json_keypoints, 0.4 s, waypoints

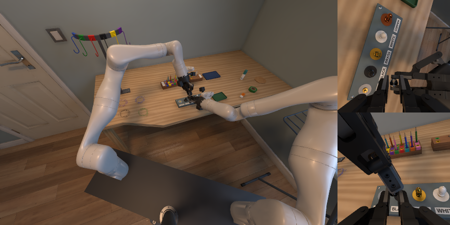R 625 36 95, 60 68 -43, 64 -73 -26, 13. L 650 59 120, -10 -45 -89, -55 -72 43, 18. Camera 14 21 717, 57 17 -81, 29 -96 0
{"right": {"points": [553.1, -45.2, 146.8, 614.2, 47.9, 99.2, 635.1, 24.1, 90.7]}, "left": {"points": [662.3, 112.8, 226.4, 639.6, 45.5, 127.9, 660.2, 72.5, 111.9]}}

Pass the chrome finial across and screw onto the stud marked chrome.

{"right": {"points": [553.6, -45.5, 146.9, 618.4, 43.2, 97.6, 631.2, 28.7, 92.5]}, "left": {"points": [662.2, 112.7, 226.3, 644.3, 51.8, 124.0, 655.3, 66.1, 115.5]}}
